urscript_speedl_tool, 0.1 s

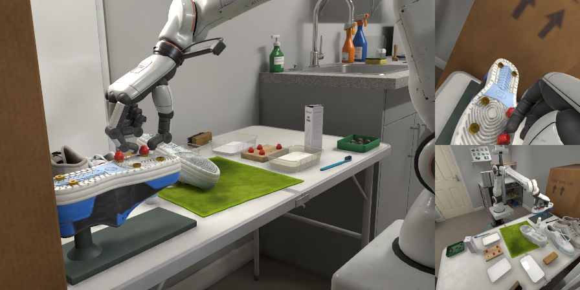R -155 216 813, -3 100 -2, -77 -4 -64, 8, tips 24 45 155, 25 88 157, 9 62 105, -14 57 94, -30 55 84. Base. Camera 1072, -1 24 97, 100 3 0

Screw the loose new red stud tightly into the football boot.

speedl(in_tool([0.000, 0.000, 0.000, 0.00, 0.00, 0.00]), a=5)
rq_move(249)
set_thumb([0.000, 0.052, 0.000])
set_index([0.000, -0.049, -0.003])
set_middle([0.000, 0.000, 0.000])
set_ring([0.000, 0.000, 0.000])
set_little([0.000, 0.000, 0.000])
set_base([0.000, 0.000, 0.00])
